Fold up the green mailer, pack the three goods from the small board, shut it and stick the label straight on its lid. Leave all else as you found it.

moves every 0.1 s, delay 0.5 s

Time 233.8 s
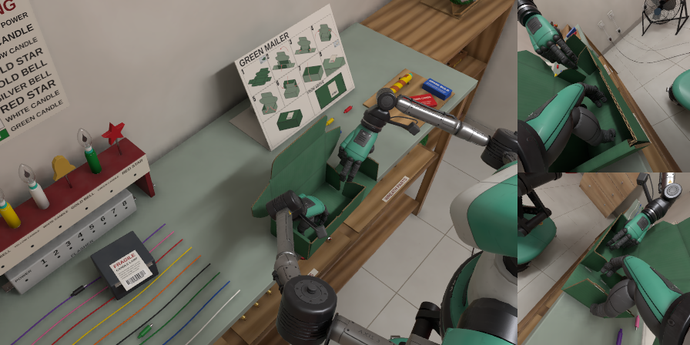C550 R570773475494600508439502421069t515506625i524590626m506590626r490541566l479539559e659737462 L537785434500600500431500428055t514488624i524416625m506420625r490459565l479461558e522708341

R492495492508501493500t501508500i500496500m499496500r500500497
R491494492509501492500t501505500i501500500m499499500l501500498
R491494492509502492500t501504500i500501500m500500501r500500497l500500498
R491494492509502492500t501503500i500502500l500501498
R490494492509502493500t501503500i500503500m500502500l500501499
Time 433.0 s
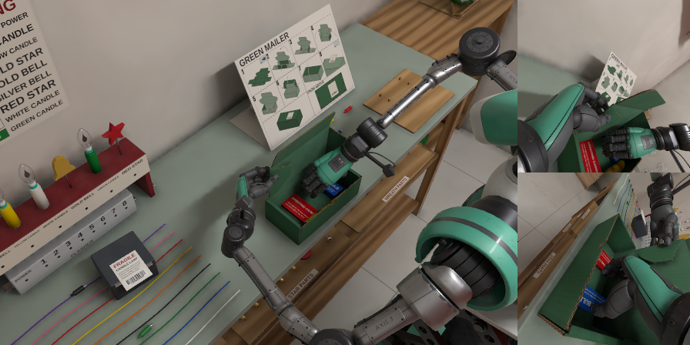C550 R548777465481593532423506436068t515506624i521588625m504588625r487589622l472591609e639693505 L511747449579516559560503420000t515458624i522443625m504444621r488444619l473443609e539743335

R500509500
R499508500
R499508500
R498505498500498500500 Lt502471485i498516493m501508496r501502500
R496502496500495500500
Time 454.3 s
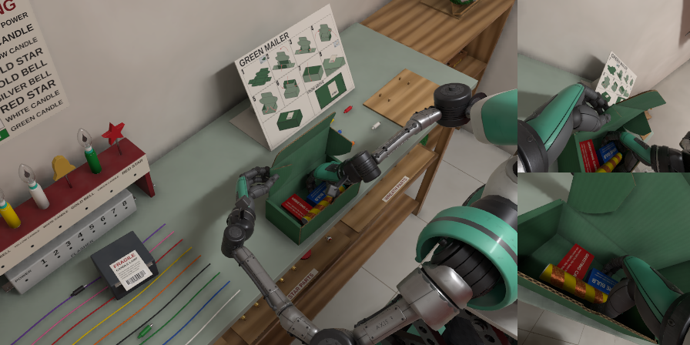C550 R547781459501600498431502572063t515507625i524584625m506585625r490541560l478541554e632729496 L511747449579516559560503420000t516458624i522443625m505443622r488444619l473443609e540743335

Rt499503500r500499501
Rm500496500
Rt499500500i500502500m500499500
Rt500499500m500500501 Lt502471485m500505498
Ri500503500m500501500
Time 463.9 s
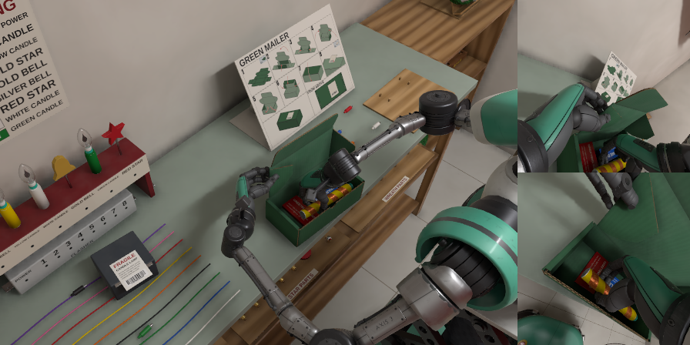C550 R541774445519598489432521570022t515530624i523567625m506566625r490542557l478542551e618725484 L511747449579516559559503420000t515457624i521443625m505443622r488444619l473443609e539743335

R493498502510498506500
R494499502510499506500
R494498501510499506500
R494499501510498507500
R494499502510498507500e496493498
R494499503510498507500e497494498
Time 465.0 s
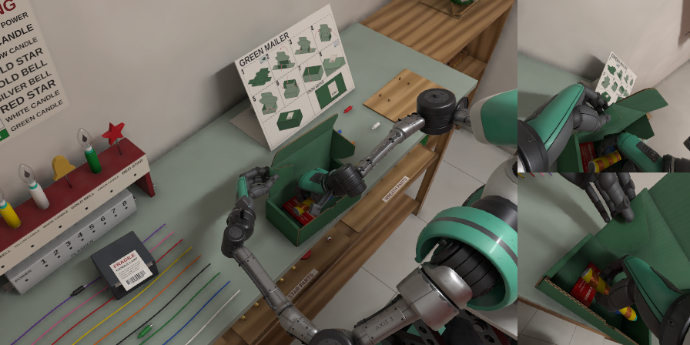C550 R536773448504599514428493569022t515530624i523567625m506566625r490542557l478542551e615721482 L511747449579516559560503420000t516457624i522443625m505443622r488444619l473443609e539743335

R494502504508498508500e504516497
R495502504508498508500e505516498
R495501504508498508500e506515497
R494502503509497508500e506515497
R494503504508497508500e506515497
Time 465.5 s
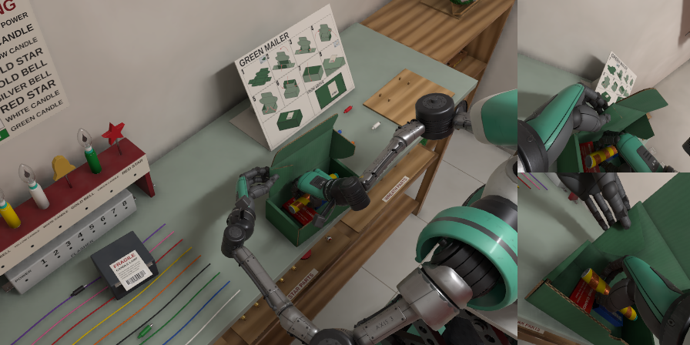C550 R533772449492596528428475565022t515529624i523567625m506566625r489543556l478542551e616726481 L511747449579516559559503420000t516457624i522443625m505443622r488444619l473443609e540743335

R496506504506498507500
R497507503504499506500
R498508503502500504500
R499508502
R499505502500500501500
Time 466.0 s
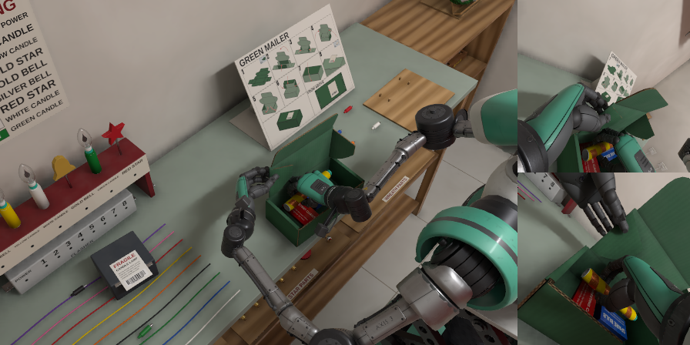C550 R529773451476588541430455556022t515529624i523566625m506566625r489543556l478542551e619735479 L511747449579516559560503420000t516457624i522443625m505443622r488444619l473443609e539743335

hold
hold
hold
R500501499500498501500
R500501499501496502500
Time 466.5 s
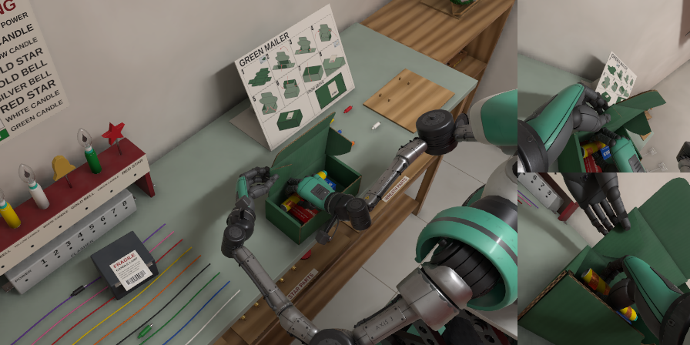C550 R527776453469584545434447553022t515529624i523566625m506566624r489543556l478542551e620738478 L511747449579516559560503420000t516457624i522443625m505443622r488444619l473443609e539743335

R499500498502494502500
R499500498502494502500
R499501498501494502500
R500502499501495502500
R500502499500496502500
R500503499
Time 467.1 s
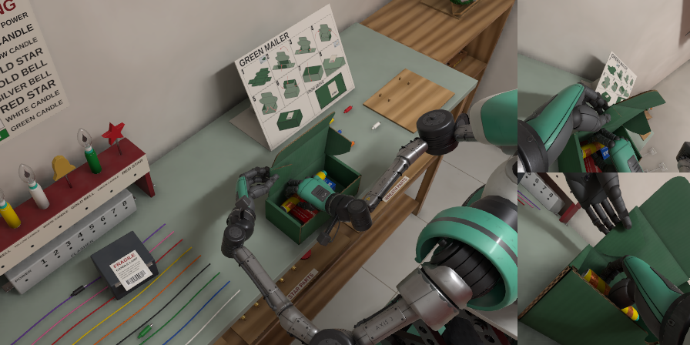C550 R527777453466582545433445550022t515529624i523566625m506565624r489543556l478542551e621738480 L511747449579516559560503420000t516457624i522443625m505443622r488444619l473443609e540743335

R500504500
R500504501
hold
Rt502509498i499494498m501495499
hold
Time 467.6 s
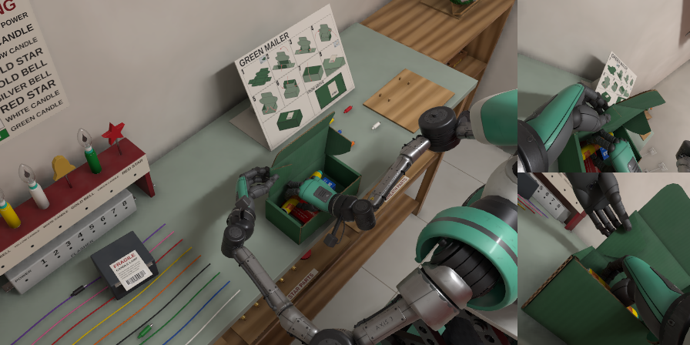C550 R527777452459580543431442543022t515529624i523566625m506566624r489543556l478542551e623738482 L511747449579516559560503420000t516457624i522443625m505443622r488444619l473443609e539743335

hold
Rt501505499i500497499m500497499
Rt499500500i500500501m499500500
Rt500499500i500501500m499501500
Rt500498500i500501500m499502500
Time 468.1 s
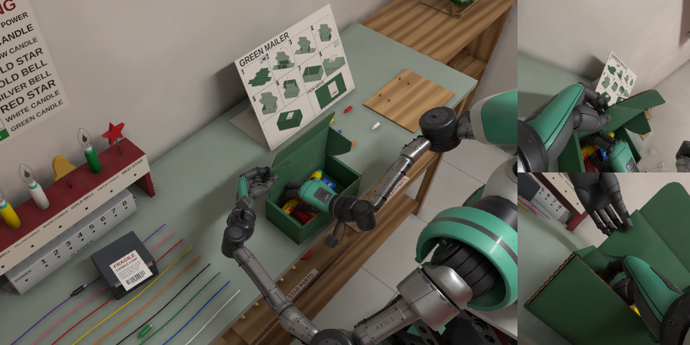C550 R527778452459580543431442543022t515530624i523567625m506566625r489543556l478542551e623738482 L511747448579516559560503420000t516457624i522443625m505443622r488444619l473443609e540743335

Rt500497500i500502499m500502499
Rt500496501i500502500m500503500
Rt500495501m500503500
hold
Rt500494501i500499500m500503500
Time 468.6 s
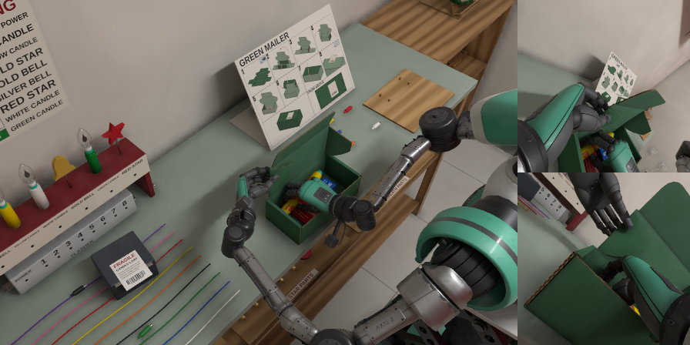C550 R527778452459580543431442543023t515530623i523568626m506567625r489543556l478542551e623738482 L511747448579516559560503420000t516457624i522443625m505443622r488444619l473443609e540743335

R499500501t500493501
R499499501t500492501m499504501
hold
Rt500492501
Rm500505501
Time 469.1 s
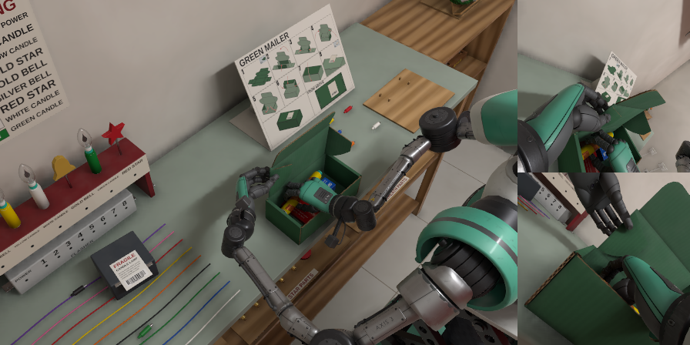C550 R527778452459580543431442543025t515530623i523571625m506568624r489543556l478542551e623738482 L511747448579516559560503420000t516457624i522443625m505443622r488444619l473443609e540743335

hold
Rm500505501
Rm500505501
Rt500493501
Rm500506501
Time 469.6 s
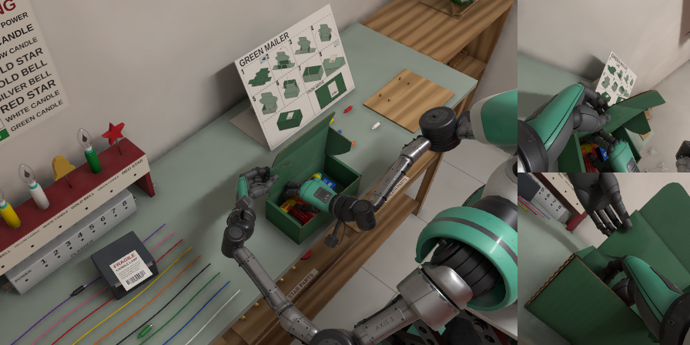C550 R527778452459580543431442543027t514527623i523570625m506568624r489543556l478542551e623738482 L511747448579516559560503420000t516457624i522443625m505443622r488444619l473443609e540743335

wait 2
R501496499
R504490498499501500500t500493502
R507483498497502500500m501505501
R510477498495504499500t500502500m501501501r500500501e500493505
R513472499492507497500i500501500m500497500r500499502l500500503e500492505
R516469499489509496500r500498506l501498505e500494504
R517469499488509496500m500497499r500499504l500499503e500496503
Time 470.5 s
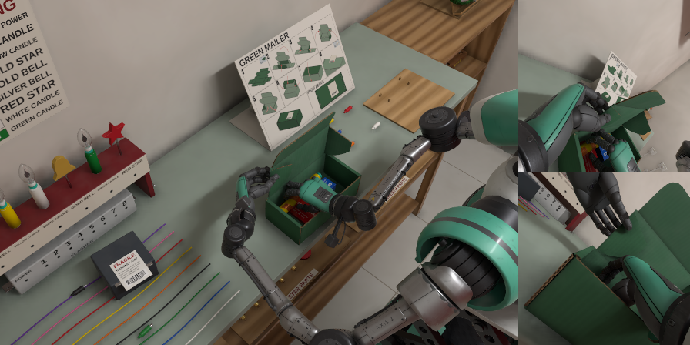C550 R527777452459580543431442543031t514525623i523570625m506571625r489543556l478542551e623738482 L511747448579516559560503420000t516457624i522443625m505443622r488444619l473443609e540743335

R516471500489509497500r501497504l501498505
R510481500493506498500r501498504
hold
R500499500r500500502l500500502
Rr500501501l500500501
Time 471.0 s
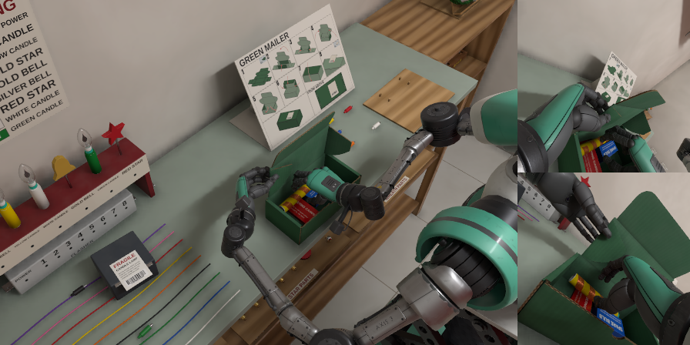C550 R533766451465586537434449555034t514522624i523570625m506572626r490542558l478541554e623735484 L511747449579516559560503420000t516457624i522443625m505443622r488444619l473443609e540743335

Rr500501501
R508494502496500498500t501494500i500506500m500506500
R522484506489499496500t501488500i500512500m500512500r499500501
R533476509484499495500t500486500i500514500m500513500
R537474511482499494500t500490500
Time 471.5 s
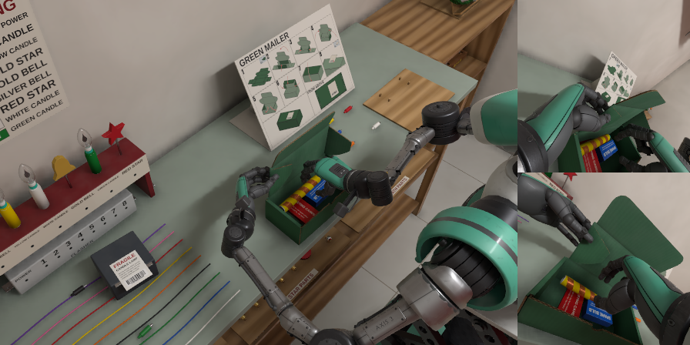C550 R537758450470591530437458565033t514523624i523571625m506571625r491539565l478539559e623735485 L511747449579516559560503420000t516457624i522443625m505443622r488444619l473443609e540743335

R539475513482498495500e528503520
R540476516482498496500e533503521
R540481522483498499500
R539487529485499502500
R538494535487499505500
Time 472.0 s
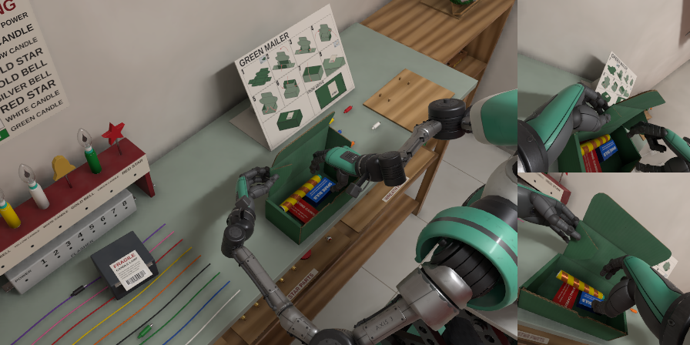C550 R549750453476596512434475571059t515510624i523584625m507584625r490540566l478539559e631736491 L511747449579516559560503420000t516457624i522443625m505443622r488444619l473443609e540743335

R535497538488499508500
R527501540490500510500
R515504541493502513500e571498503
R501506539497503515500
R488508535500505515500
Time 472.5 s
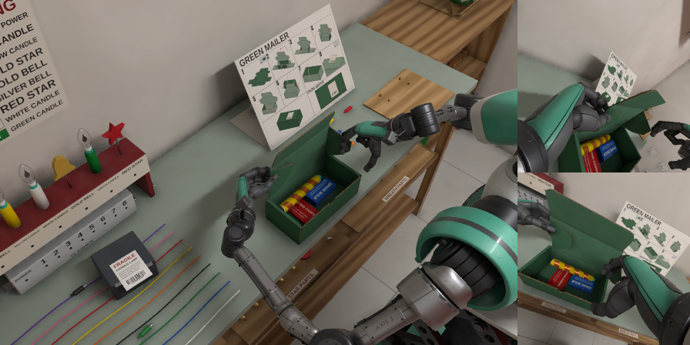C550 R567742462476596487432493573062t515508624i523585625m507585625r490540566l478539559e648739500 L511747449579516559560503420000t516457624i522443625m505443622r488444619l473443609e540743335

R479510531501506514500
R475512528502506514500
R474510520502505512500
R475507509501503508500 Lt500471485r501503499
R480504501
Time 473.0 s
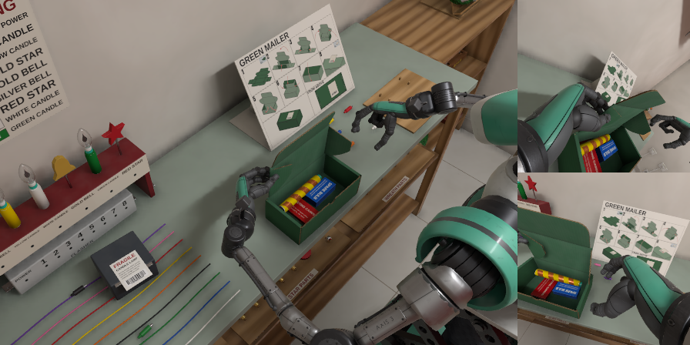C550 R573744483454586476436487576062t515508624i523585625m506585625r490540566l478539559e685741502 L511747448579516559560503420000t516457624i522443625m505443622r488444619l473443609e540743335

hold
R497500499
hold
hold
R498501495500500501500
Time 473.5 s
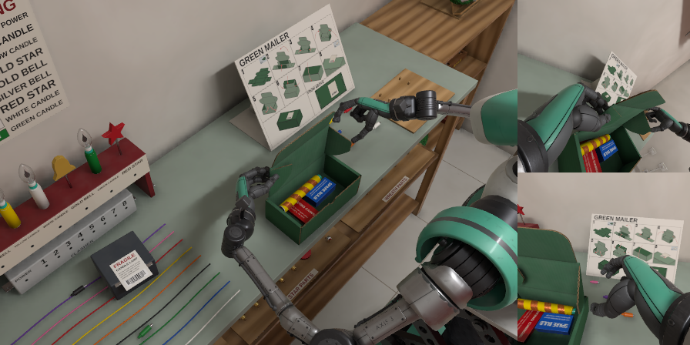C550 R560748491440577481444476579062t515508624i523585625m506585625r490540566l478539559e682747499 L511747449579516559560503420000t516457624i522443625m505443622r489444619l473443609e540743335

R495501490499500502500
R494501488497499503500
R494501490496499503500
R494501491496498503500
R494501492495498503500
R494502493495498503500
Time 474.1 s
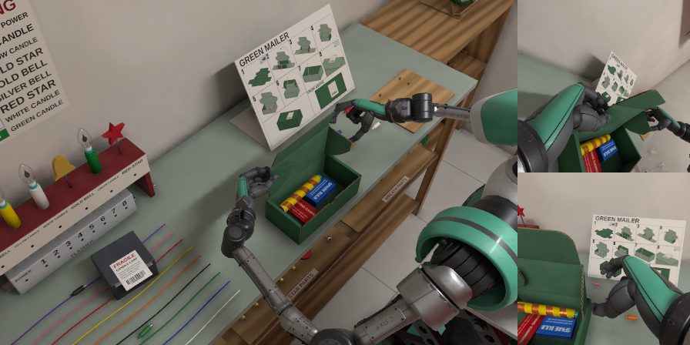C550 R559748490439577481445475580062t515508624i523585625m506585625r490540566l478539559e681748498 L511747449579516559560503420000t516457624i522443625m505443622r489444619l473443609e540743335

R494501494495499502500
R493501494496499502500
R493501494497499503500
R497502495500499504500e502502498 L501501498502500502500
R501502496502499505500 L503501497504500504500
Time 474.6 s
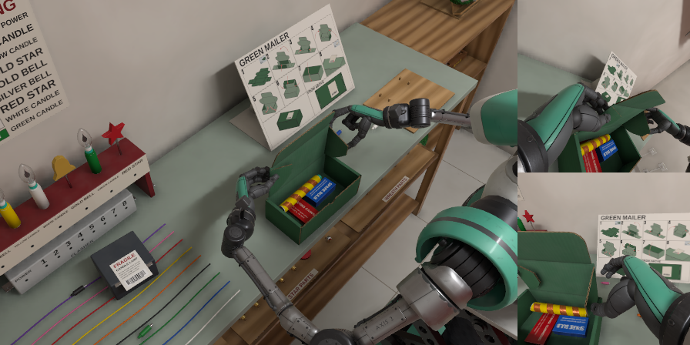C550 R556748485436572474444478580062t515508624i523585625m506585625r490540566l478539559e679751496 L511747449579516559560503420000t516457624i522443625m505443622r489444619l473443609e540743335

R503503496504499506500 L504502496506500506500
R504503495506499507500 L505502495507500507500
R505504494507499508500 L505503494508500507500
R506505494507499509500 L505504494508500508500
R505506494507499509500 L506504493509500509500
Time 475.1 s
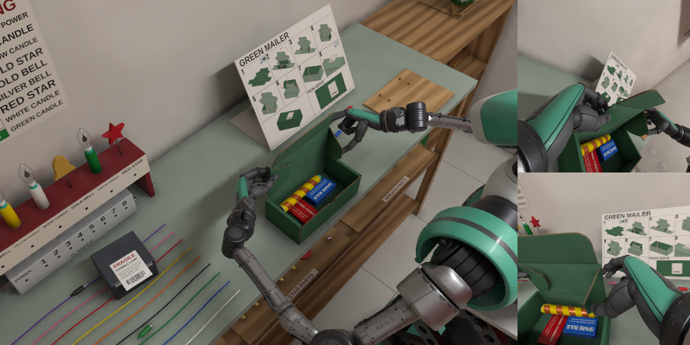C550 R554749482432567470443478579062t515508624i523585625m506585625r490540566l478539559e679753494 L512747448578517560560507420000t516457624i522443625m505443622r489444619l473443609e540744334

R505507494508499510500 L506505493509500509500
R505507494508498510500 L506505493509500509500
R505508494508498510500t501501500 L506506493509500509500
R504508494508498511500 L506507493509500508500
R504508494508498511500 L505507494508500508500
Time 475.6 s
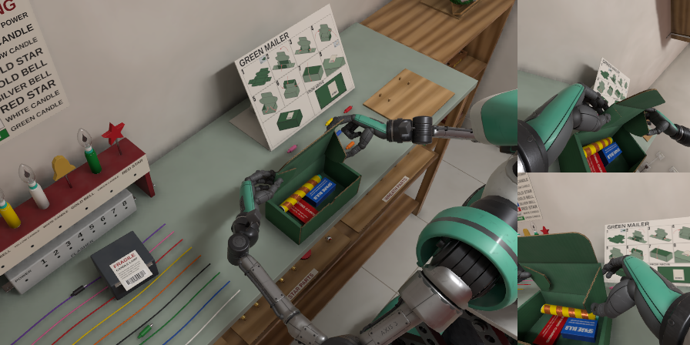C550 R556750480424560475446463575062t515508624i523585625m506585625r490540566l478539559e685756491 L514748446576518562558523422000t516457624i522443625m505443622r489444619l473443609e544748333

R504508495508498510500 L505507494508500508500
R504508496508498509500 L504507495507500507500
R503508496507499508500 L503507495506500506500
R502507497506499507500 L503507496505500505500e510511507
R501506497505499506500 L502507497504500504500
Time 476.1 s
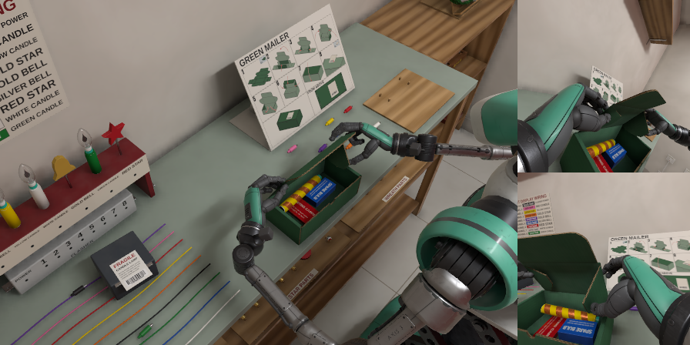C550 R558754477414548481453441566062t515509624i523585625m506585625r490540566l478539559e694763478 L518750442573520565552546428000t516457624i522443625m505443622r489444619l473443609e551755333

R501506498505499505500 L501507497503500503500
L500505499502500502500
R500502500t500499501
hold
hold
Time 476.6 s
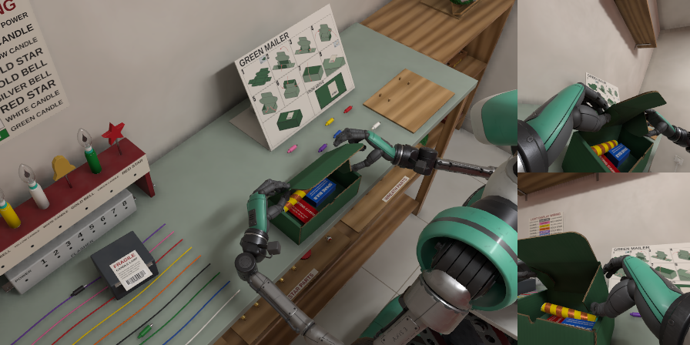C550 R560756475409539484460429557061t515509624i523585625m506585625r490540566l478539559e697769465 L520752440571520567547558433000t516457624i522443625m505443622r489444620l473443609e555759335

L499503500
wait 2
Rt500500499
hold
R498501501
Rt499499499
R498501500
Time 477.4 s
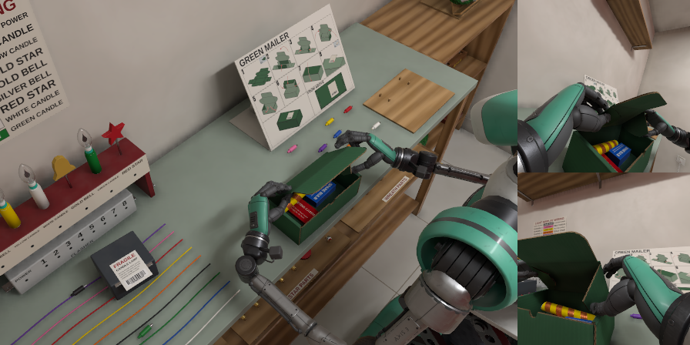C550 R560757475408536485462426555062t515508625i523585625m506585625r490540566l478539559e696771458 L520752439571520568545561435000t516457624i522443625m505443622r489443620l473443609e556761336

R498501500
hold
Rt498498500
R500499502
R503495505
R508490510500500499500t498498500
R512487514499500497500t500499500
R511484516498499492500t501501500e517467556
